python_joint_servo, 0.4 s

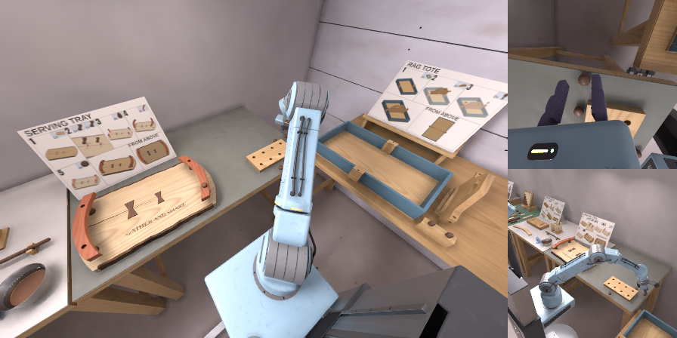R joints 48 48 8 78 -37 44 -148, 527 -484 52, 12 -34 -93, -93 -36 1, 36. Torso joints 480. Base. Camera 4 139 616, 54 -39 -75, -58 -81 0
arm.servo_j([0.834, 0.829, 0.135, 1.369, -0.638, 0.761, -2.585])
arm.gripper.move(0.036)
torso.move(0.480)
base.move(0.000, 0.000, 0.000)

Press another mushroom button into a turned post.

arm.servo_j([0.810, 0.844, 0.109, 1.391, -0.621, 0.716, -2.557])
arm.gripper.move(0.030)
